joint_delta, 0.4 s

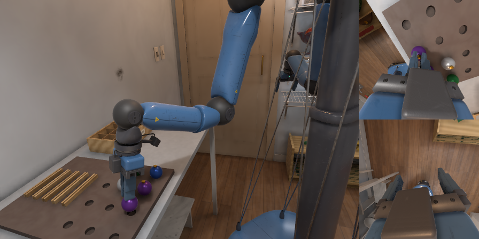R joints 33 -4 117 0 -93 0, 412 -431 81, 29 -19 -94, -54 -84 0, 94. L joints 98 14 97 0 -100 0, 15 690 84, -2 19 -98, 99 13 0, 11. Torso joints 781. Base. Camera -489 751 477, 84 -40 -37, -46 -88 -9

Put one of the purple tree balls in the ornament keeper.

R499501499499500501500 L450520582498399506498 B500500500
